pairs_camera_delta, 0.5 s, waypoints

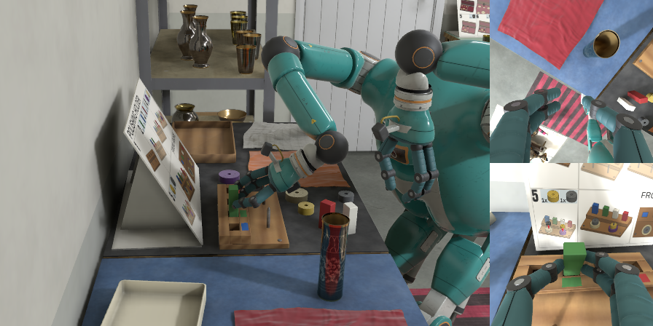R -14 80 1342, -84 48 24, -2 -47 88, 23, tips 0 -17 145, 12 23 146, -12 21 147. L 270 42 1046, -2 92 38, -55 -33 77, 31, tips 0 25 145, 12 -24 147, -12 -24 147. Base. Camera 661, 1 -92 -38

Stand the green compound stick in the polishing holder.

R: position x=+0 y=+18 z=+7 grip=-15 thumb thumb_x=+0 thumb_y=+31 thumb_z=-17 index index_x=+0 index_y=-26 index_z=-10 middle middle_x=+0 middle_y=-28 middle_z=-12 | L: grip=+1 thumb thumb_x=+0 thumb_y=+1 thumb_z=+0 index index_x=+0 index_y=+0 index_z=+0 middle middle_x=+0 middle_y=+0 middle_z=+0 | base forward=+0 left=+0 turn_left=+0.0
